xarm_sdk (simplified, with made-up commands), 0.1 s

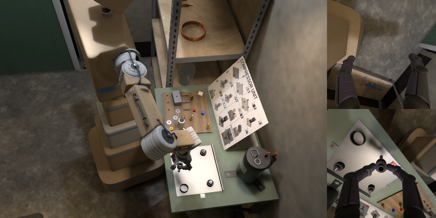R 156 -521 885, 0 1 -100, -51 86 0, 21, tips 0 -20 145, 0 18 146. L -73 402 619, -13 10 -99, -33 93 14, 126, tips 0 75 146, 0 -74 147. Base. Camera -159 -961 2181, 23 49 -84, 93 -37 4
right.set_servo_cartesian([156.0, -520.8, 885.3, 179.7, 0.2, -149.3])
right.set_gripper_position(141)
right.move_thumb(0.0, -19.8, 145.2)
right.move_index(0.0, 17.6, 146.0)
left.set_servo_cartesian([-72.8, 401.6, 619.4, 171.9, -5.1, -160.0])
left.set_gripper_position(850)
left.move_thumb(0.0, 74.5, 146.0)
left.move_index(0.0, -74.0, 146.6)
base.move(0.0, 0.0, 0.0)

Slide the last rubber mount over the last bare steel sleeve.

right.set_servo_cartesian([157.1, -519.6, 863.6, 179.8, 0.2, -149.3])
right.set_gripper_position(40)
right.move_thumb(0.0, -8.6, 141.2)
right.move_index(0.0, 0.5, 139.7)
left.set_servo_cartesian([-72.7, 401.4, 619.5, 172.0, -5.2, -160.0])
base.move(0.3, 0.0, 0.0)
